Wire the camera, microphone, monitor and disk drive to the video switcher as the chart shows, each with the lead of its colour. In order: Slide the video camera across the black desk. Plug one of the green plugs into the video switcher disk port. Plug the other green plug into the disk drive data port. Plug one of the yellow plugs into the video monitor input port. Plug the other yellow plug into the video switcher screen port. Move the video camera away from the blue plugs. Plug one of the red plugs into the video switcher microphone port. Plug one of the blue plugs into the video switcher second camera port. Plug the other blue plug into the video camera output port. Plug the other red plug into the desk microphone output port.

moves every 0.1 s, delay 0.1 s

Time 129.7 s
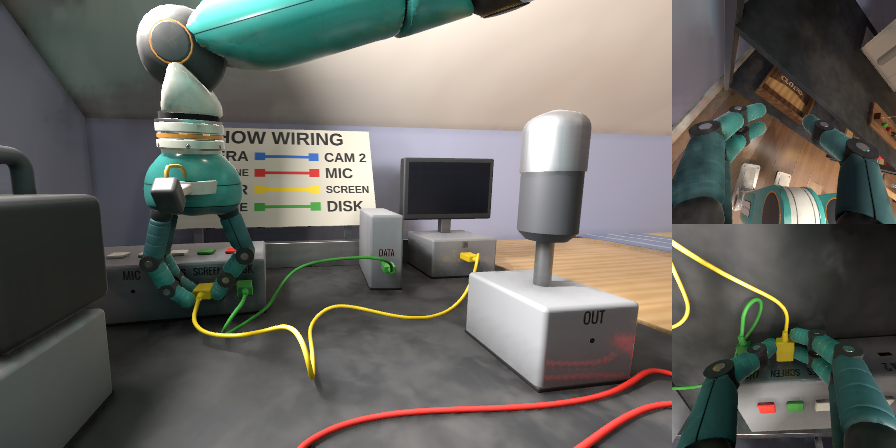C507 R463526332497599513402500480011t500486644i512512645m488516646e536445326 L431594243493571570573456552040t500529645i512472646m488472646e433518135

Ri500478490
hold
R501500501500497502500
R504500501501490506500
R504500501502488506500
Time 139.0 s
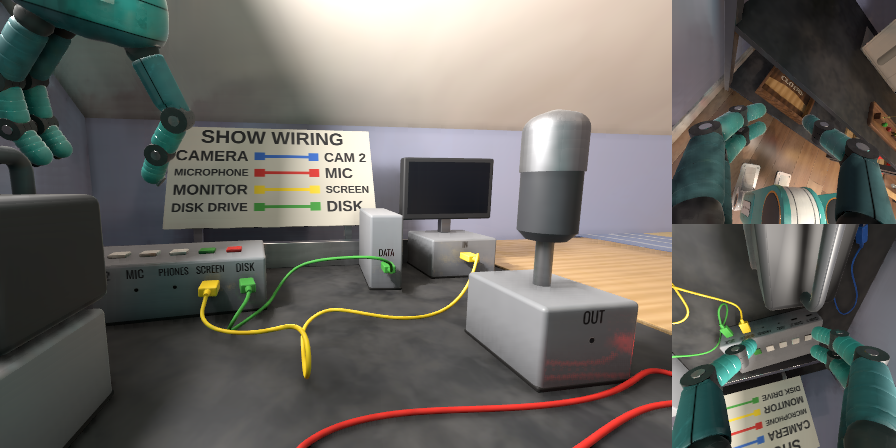C507 R451490313474591531404478483065t500458646i512540647m488540647e537426318 L431594243493571570573456552040t500529645i512472646m488472646e433518135

R494499447501501489500e460485475
R496505453501500488500e460490475
R497509462501500488500
R499509475501500491500
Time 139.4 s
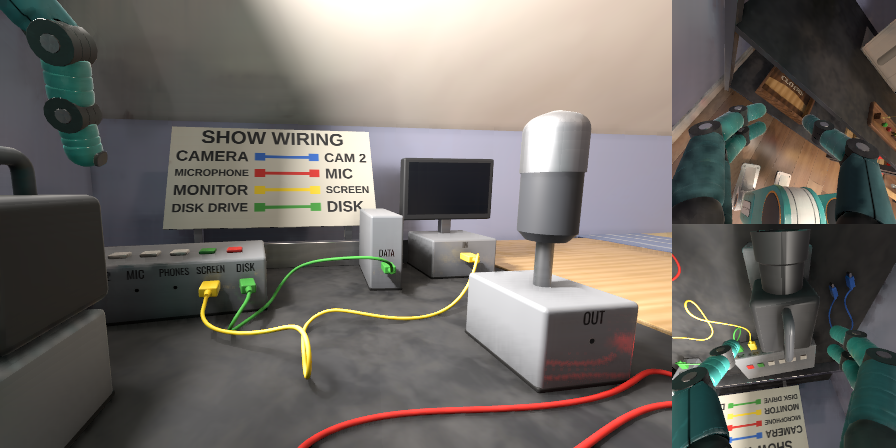C507 R449490293488594533401493484101t500440646i512558647m488558647e522419308 L431594243493571570573456552040t500529645i512472646m488472646e433518135

R500507485501500495500e484506494
Re493506499
hold
R500500500500500500500
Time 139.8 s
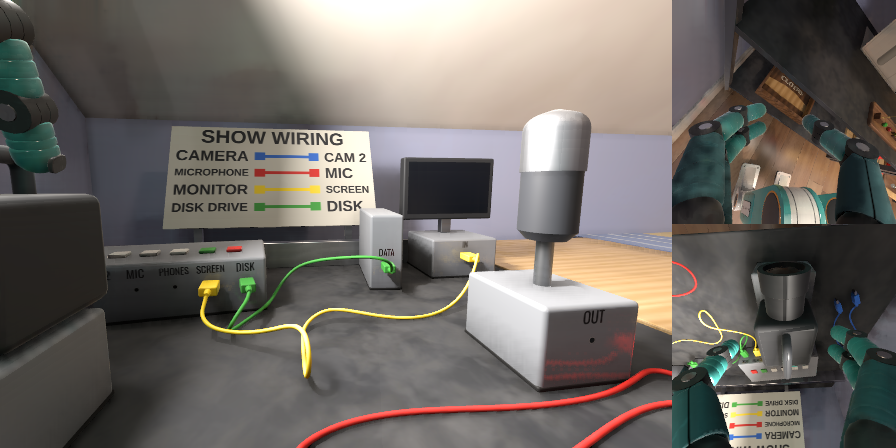C507 R448492287495594534401500484102t500440646i512559647m488559647e514420304 L431594243493571570573456552040t500529645i512472646m488472646e433517135

hold
R500501500
R499507503
R499515505
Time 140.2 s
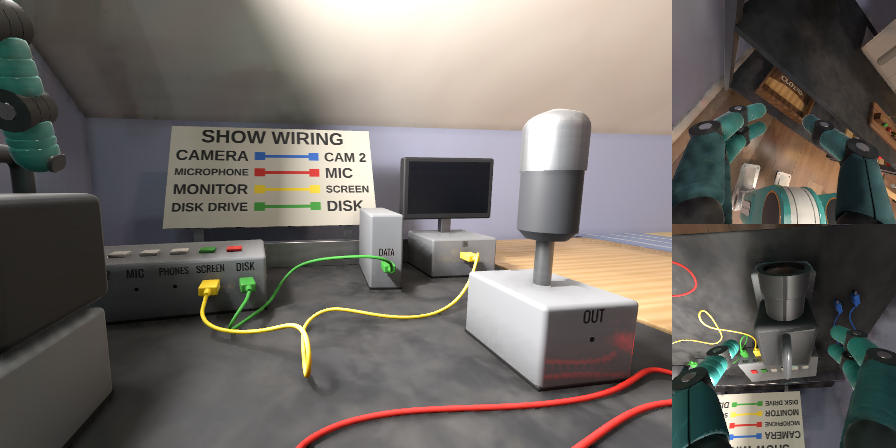C507 R448492287495594534401500484102t500440646i512559647m488559647e514420304 L431594243493571570573456552040t500529645i512472646m488472646e433517135

R498523507
R498527508
R498524507
R499517505
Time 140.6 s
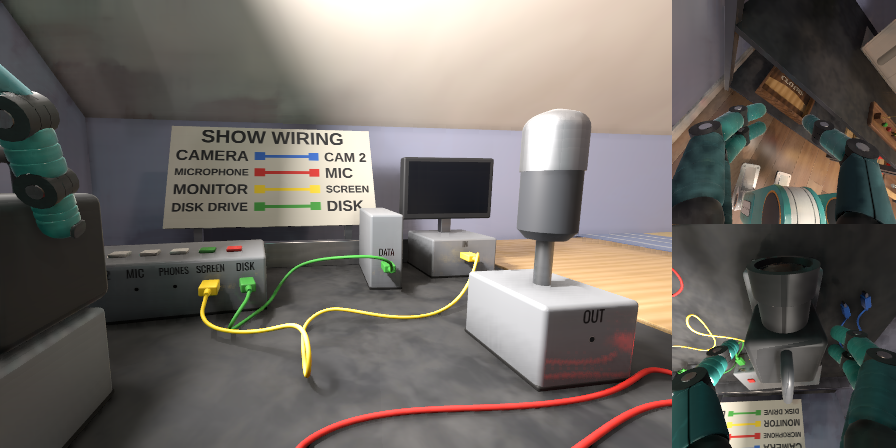C507 R448502290495594534401500484102t500440646i512559647m488559647e512425307 L431594243493571570573456552040t500529645i512472646m488472646e433517135

R500509502
hold
R500500500
Rt500505500i500496500m500497500
Rm500496500
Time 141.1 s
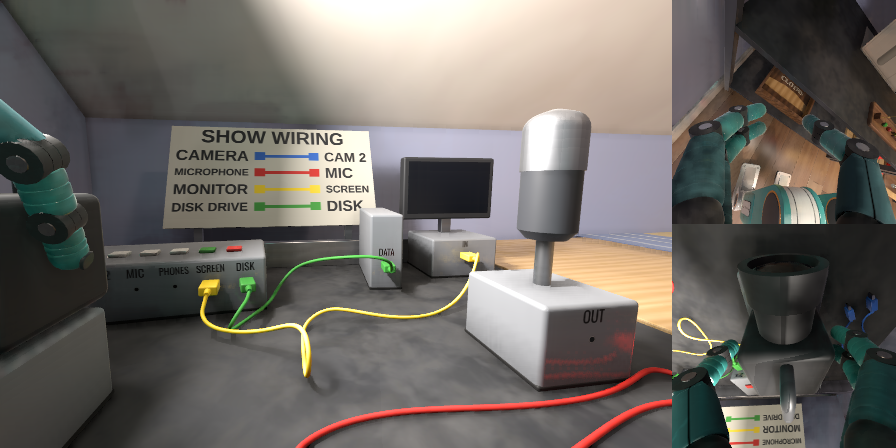C507 R448505291495594534401500484102t500440646i512559647m488559647e511428308 L431594243493571570573456552040t500529645i512472646m488472646e433517135

Ri500496500m500496500
Rt500503500i500495500m500496500
Rm500496500
Ri500495500m500496500
Rt500502500i500495500m500495500
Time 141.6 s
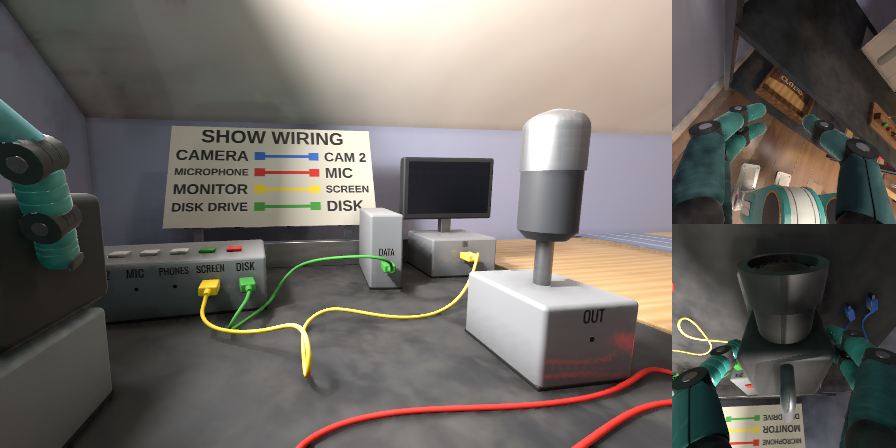C507 R448505291495594534401500484090t500445646i512552647m488553647e511428308 L431594243493571570573456552040t500529645i512472646m488472646e433517135

Rt500503500i500495500m500495500
Rt500503500i500501500m500495500
Rt500504500i500501500m500501500
hold
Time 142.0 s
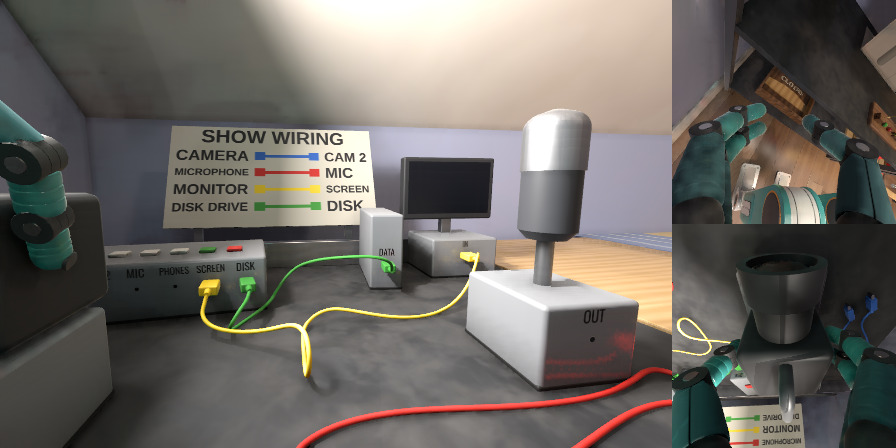C507 R447505291495594534401500484085t500449646i512551647m488550647e511428308 L431594243493571570573456552040t500529645i512472646m488472646e433517135

Rt500503500m500501500
Rt500503500
hold
Rt500499500i500499500
Rt500512499i500489500m500489500
Rt500526496i500478499m500478499
Rt500536492i500470497m500470497
hold
R500498500t500536492i500470496m500470496
R500494500
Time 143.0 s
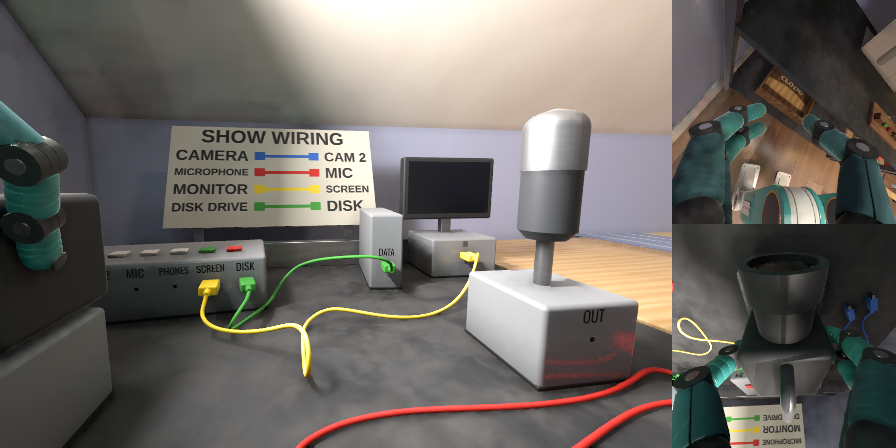C507 R448505291494594534401500484079t500453645i512549647m488549647e511428308 L431594243493571570573456552040t500529645i512472646m488472646e433517135

R502488500
R510485503
R519484505e520486504
R526483505
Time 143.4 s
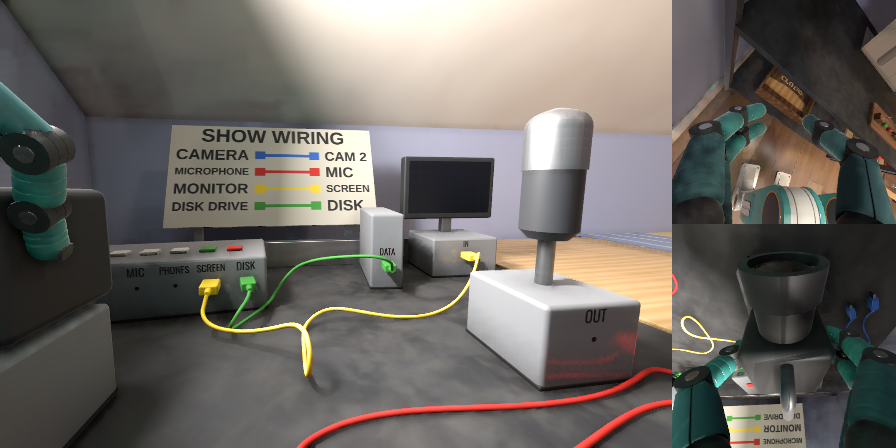C507 R449503291495594533401500484078t500454645i512549647m488549647e514427309 L431594243493571570573456552040t500529645i512472646m488472646e434517135

R527486505
R527491506
R528495507
R527495507
